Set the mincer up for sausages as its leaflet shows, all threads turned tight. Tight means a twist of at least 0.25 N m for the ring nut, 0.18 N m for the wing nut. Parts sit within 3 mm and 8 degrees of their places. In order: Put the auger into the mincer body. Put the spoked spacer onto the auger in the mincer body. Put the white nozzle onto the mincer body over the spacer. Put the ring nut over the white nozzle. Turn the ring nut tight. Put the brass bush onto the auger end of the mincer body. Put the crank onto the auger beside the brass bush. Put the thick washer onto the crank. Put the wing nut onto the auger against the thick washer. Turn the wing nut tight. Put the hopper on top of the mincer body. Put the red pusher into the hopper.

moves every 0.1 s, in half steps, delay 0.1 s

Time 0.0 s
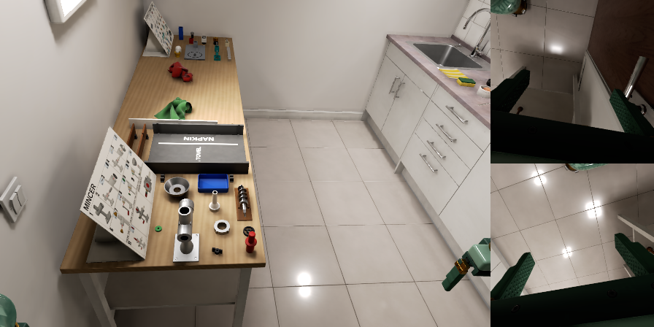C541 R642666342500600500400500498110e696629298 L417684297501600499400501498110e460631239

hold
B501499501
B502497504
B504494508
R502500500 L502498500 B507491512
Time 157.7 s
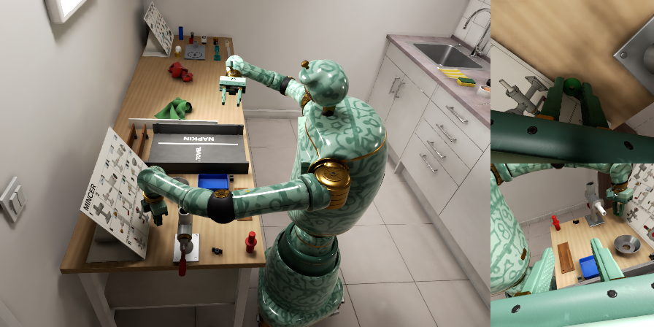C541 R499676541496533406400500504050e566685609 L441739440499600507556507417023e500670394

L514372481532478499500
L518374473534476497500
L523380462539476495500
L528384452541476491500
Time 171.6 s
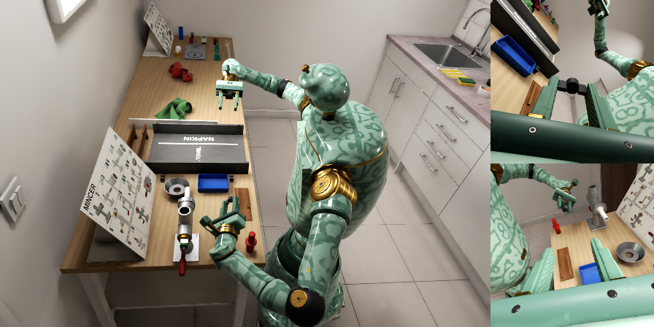C541 R496676529499533406400500501050e561685598 L505712438504500600574433497037e551687334

B502556528
B502555527
B502551525
B502544522
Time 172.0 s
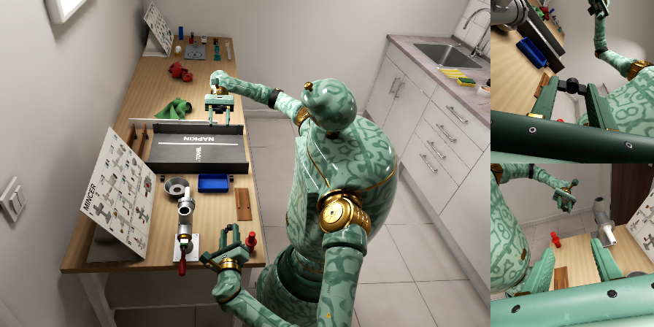C541 R489676497507534406400500493050e548685572 L506712407497500600574433502037e560687308

B502534517
B501521510
hold
hold
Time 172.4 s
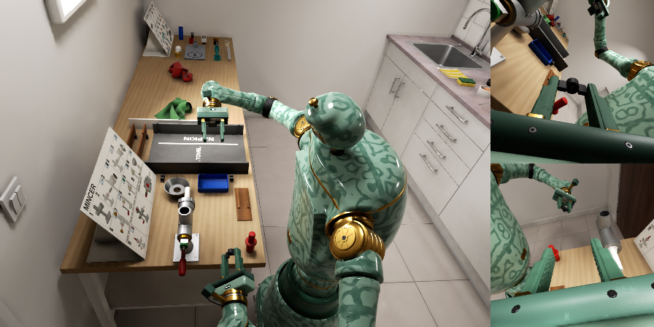C541 R486675477511534407401500488050e542685555 L508712388492500600574433506037e566687292

hold
hold
hold
hold
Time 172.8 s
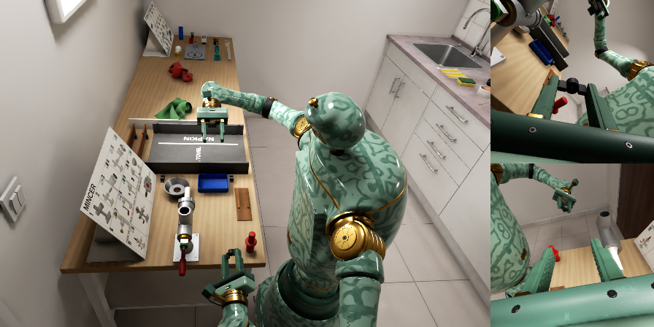C541 R487676477511534406401500488050e542685555 L508712388491500600574433506037e566687292

hold
hold
hold
L476506494
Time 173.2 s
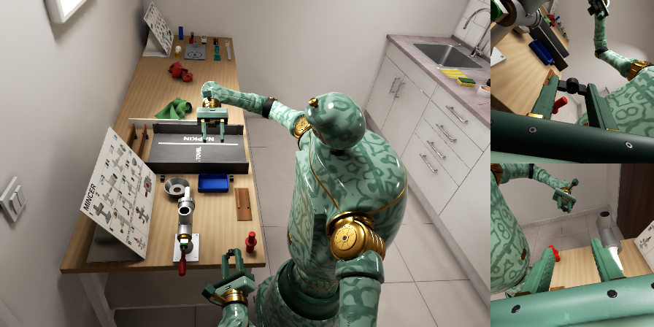C541 R487676477511534406401500488050e542685555 L508712388491500600574433506037e566687292

L449514490
L415522487
L393528489
L382532498
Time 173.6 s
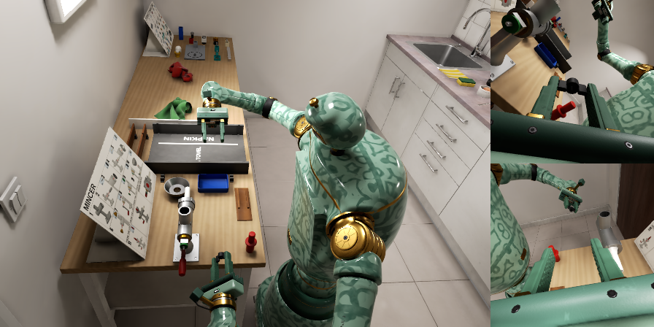C541 R487676477511534407401500488050e542685555 L495715386492500600574433506037e556693297

L385532510
L411524529
L447512538e450512540
L476504526e474502520
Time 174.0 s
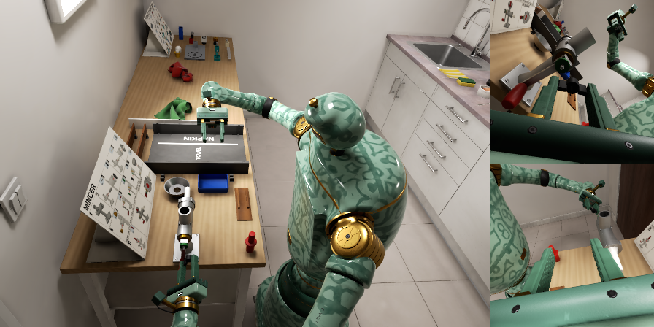C541 R486676477511534407401500488050e542685555 L474721389493500600574433505037e541700308

L493500509500498500500
hold
hold
L500502504
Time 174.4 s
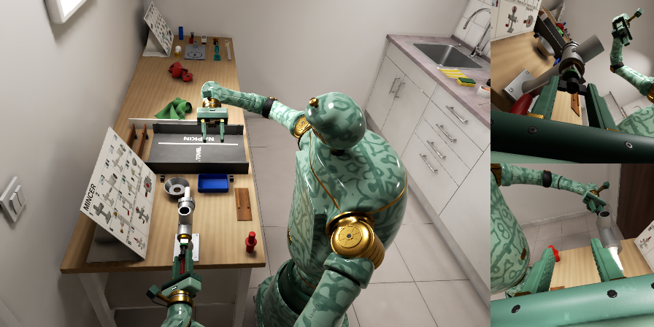C541 R487676477511534407401500488050e542685555 L472722392492500600574433506037e540700309

L499504508498500498500
L499502508
L501500508
hold
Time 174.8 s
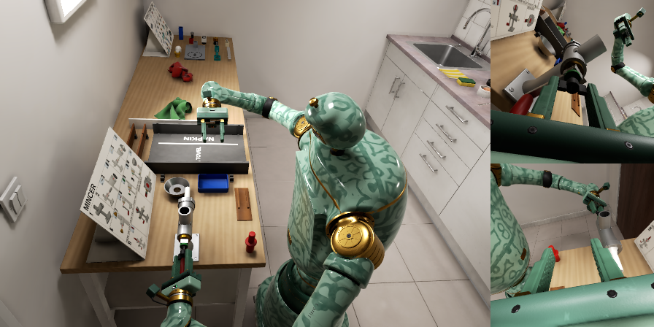C541 R487676477511534406401500488050e542685555 L471722393491501600573432507037e539700310

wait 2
L500498500
hold
L500498504
L501498506
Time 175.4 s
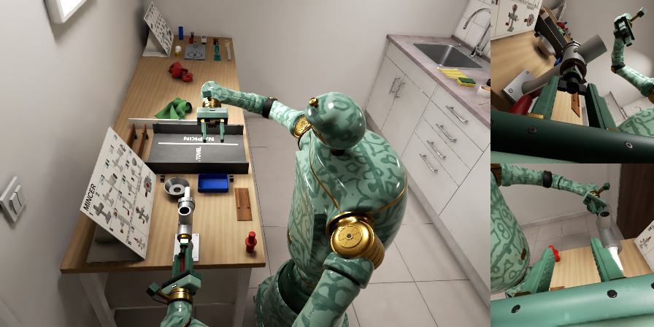C541 R487676477511534406401500488050e542685555 L471722394492501600573432507037e539700310

L501498508
L501500506
L500500504
hold
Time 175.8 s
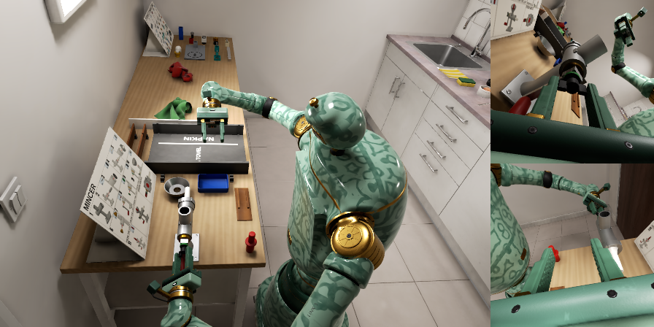C541 R487676477511534406401500488050e542685555 L471722395492501600573432507037e539700310

hold
hold
R499496492510500501492
R496492478524500502500
R490494451538500503500
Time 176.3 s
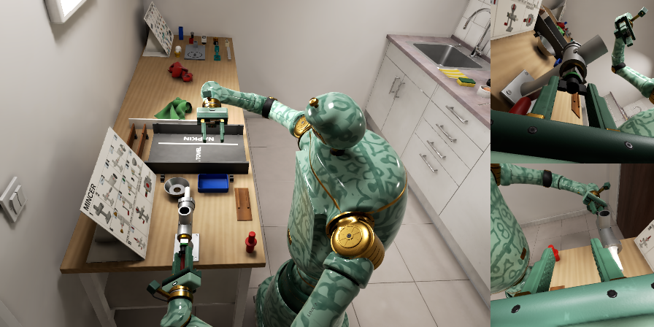C541 R486675476511538408401500488042e538684554 L471722395492501600573432507037e539700311

R484498426546502506500
R478506406546502506500
R477514396544502506500
R477522390540502505500
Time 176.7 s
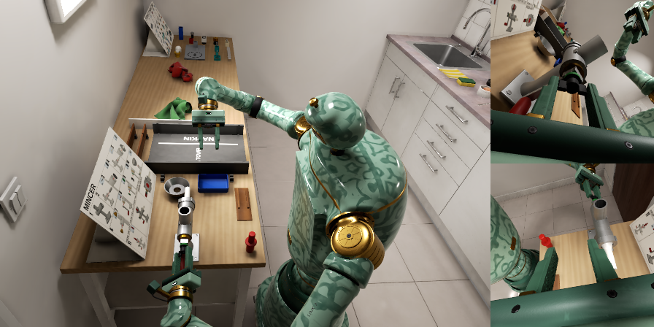C541 R483676462510562422401501488042e524680545 L471722395492501600573432507037e539700311

R477526390536502505500
R477532392534502505500
R479536392532502505500
R479542394532500505500
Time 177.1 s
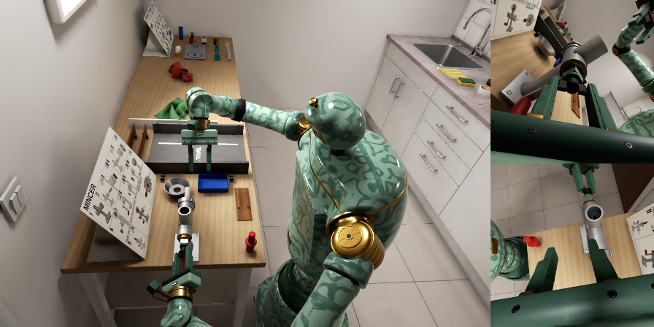C541 R478681439507581442401502490042e505673525 L471722395492501600573432507037e539700311

R479546396534500505500
R478554400536502505500
R480560404536502505500
R481574414540502507500e489482365
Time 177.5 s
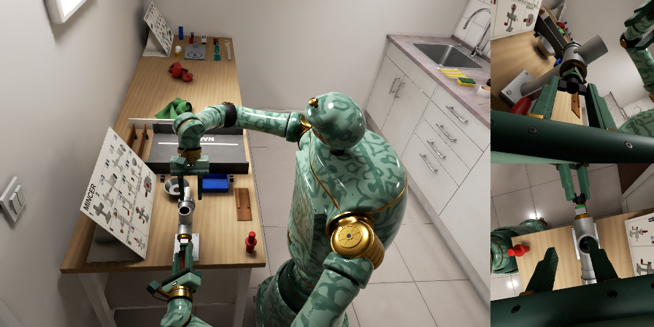C541 R473693415505594468400502491042e495663493 L471722395492501600573432507037e539700311

R484582428542500508500e501490364
R490574451538500505500
R494556473528500504500
R499532490516502503500
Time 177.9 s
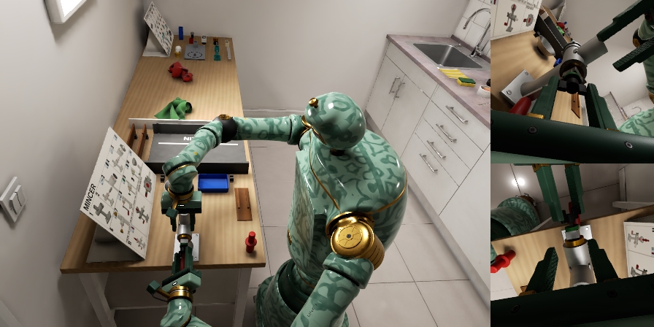C541 R470707402502600493400501491042e496661473 L471722395492501600573432506037e539700311

R500512498
R500502500500500502500
hold
R502500500
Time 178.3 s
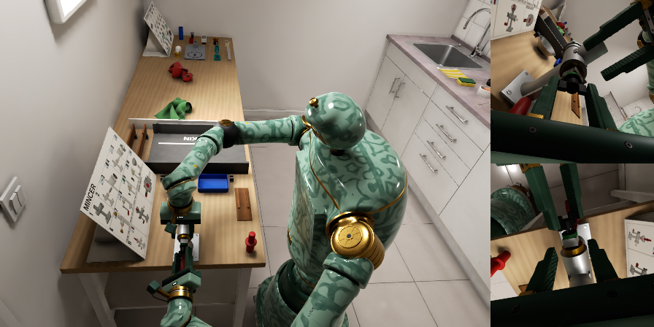C541 R469711401500600500400500492042e497662468 L471722395492501600573432507037e539700311

R504504500498500496500
R506512501499500492500
R506522501501498490500
R506528501501498492500
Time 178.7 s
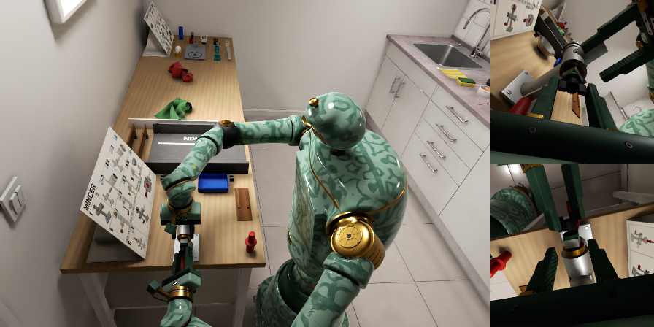C541 R470712401502600499400502492042e497662468 L471722395492501600573432507037e539700311

R504532500501500494500
R502534500
R502530500
R500522500
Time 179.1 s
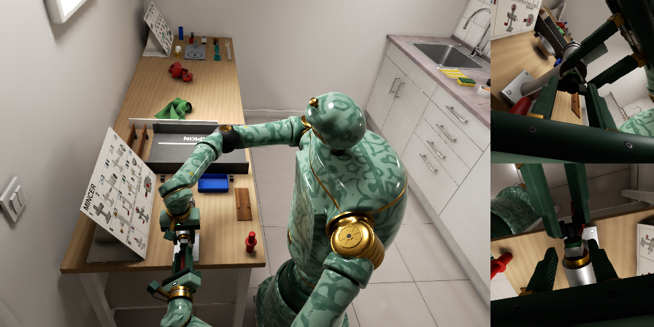C541 R470720401507600500401507491042e497667466 L471722395492501600573432507037e539700311

R500516500
R500510500
hold
hold
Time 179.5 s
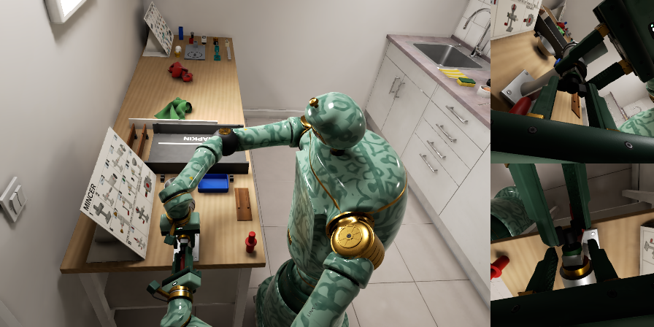C541 R470723401507600500401507491042e497669466 L471722395492501600573432507037e539700311

hold
R502498500500500500460 L502498502
R502498500500500500460 L502498504
R502498500498500500470 L501500506
L499500506
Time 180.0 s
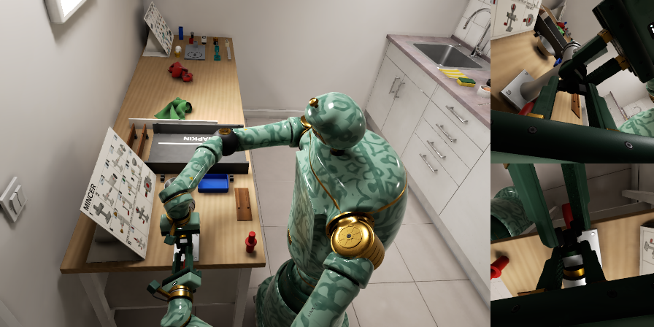C541 R470723401507600500401507491024e497669467 L471722395492501600573432507037e538700311

R500500502500500500500 L499498506
L500498504499500506500
R502500500 L500500502498500528500
L500500502496500552500
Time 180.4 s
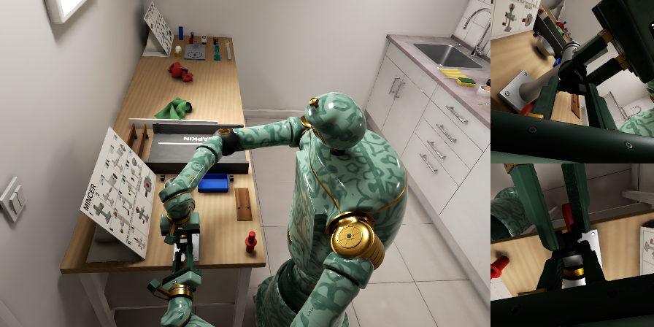C541 R470723401507600499401507491024e497669467 L471722396492500600574433506037e538701311

L500498502493500578500
L500498502492500598500
L500498502491500608500
L500498502491500608500e505516506
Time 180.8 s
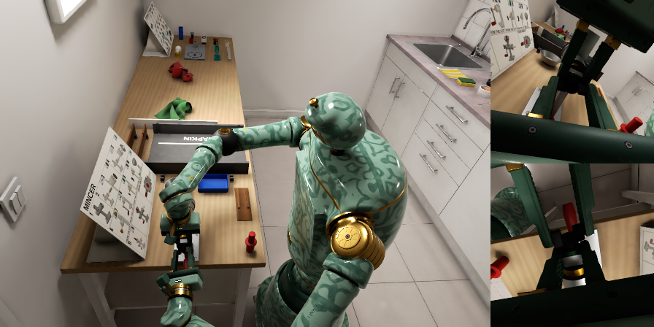C541 R470723401507600499401507491024e497669467 L471722396492500600599489508037e540705313

L500498504491500608500
L500498504491500606500
L500500502492500592500
L500500502494500572500
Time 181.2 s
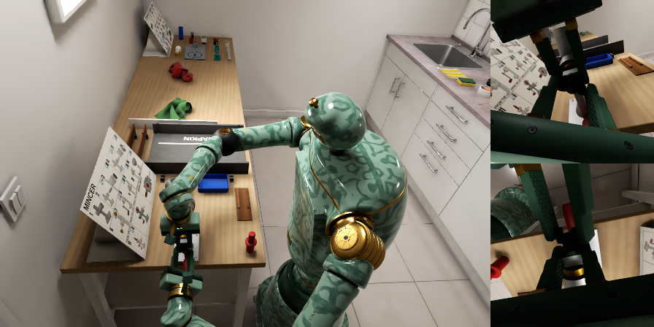C541 R470723401507600499401507491024e497669467 L471722396492500600579561506037e542709314

L500500502497500540500
hold
hold
L500498502498500502513
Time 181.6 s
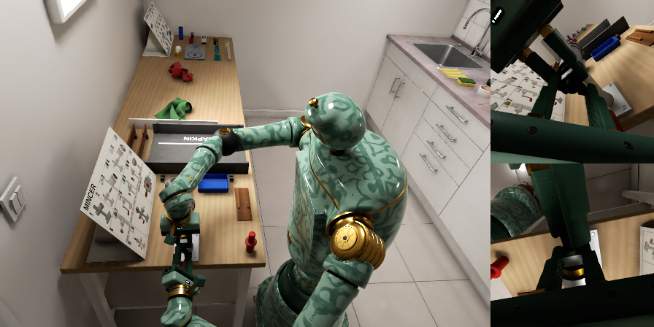C541 R470723401507600499401507491024e497669467 L471722396492500600562579505037e542710315

hold
L500500502500500500500
L502500502
L502498500500500496500
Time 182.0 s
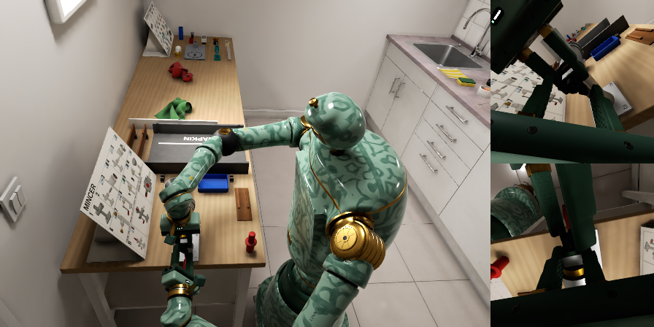C541 R470723401507600499401507491024e497669467 L471722397492500600561579505050e542710315

L502498500502500472500
L500498500505498444500
L500498500507498418500e493480489
L502498500509500398500
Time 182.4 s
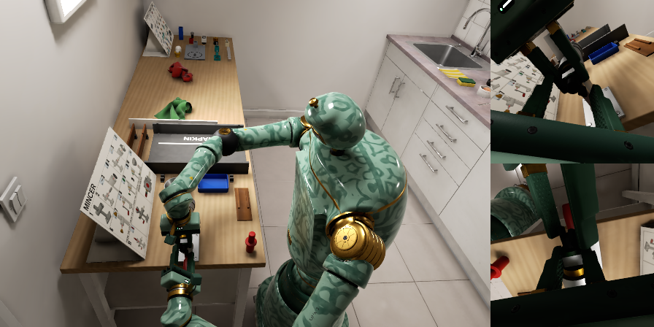C541 R470723401507600499401507491024e497669467 L471722397492500600581559507050e541708314

L502500500509500390500
L502500500507500388500
L500500500507500388500
L500498500510498386500
